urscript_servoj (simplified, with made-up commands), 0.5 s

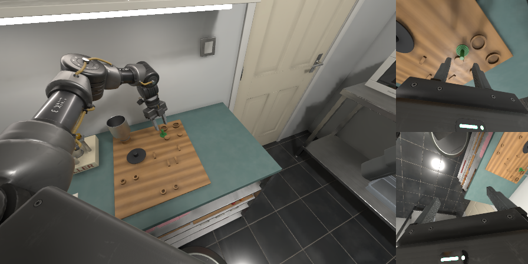R joints 151 41 -78 139 -68 58 -137, 267 -184 488, 11 16 -98, 20 96 18, 110. L joints 95 38 -122 59 -65 28 8, 602 427 85, -5 -16 -99, 96 -29 -1, 50. Torso joints 812. Base. Head 21 46. Camera 126 28 649, 64 25 -72, 36 -93 0
right: servoj([2.6278, 0.7179, -1.3670, 2.4269, -1.1915, 1.0203, -2.3955])
right: rq_move(0)
left: servoj([1.6505, 0.6644, -2.1357, 1.0329, -1.1289, 0.4823, 0.1347])
left: rq_move(140)
set_torso([0.812])
set_base([0.000, 0.000, 0.0000])
set_head([0.3707, 0.8081])

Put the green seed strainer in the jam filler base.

right: servoj([2.6276, 0.7166, -1.3668, 2.4267, -1.1909, 1.0201, -2.3946])
left: servoj([1.6323, 0.6616, -2.1324, 1.0250, -1.1133, 0.4747, 0.1353])
set_base([0.000, 0.000, -0.0001])
set_head([0.3686, 0.8074])
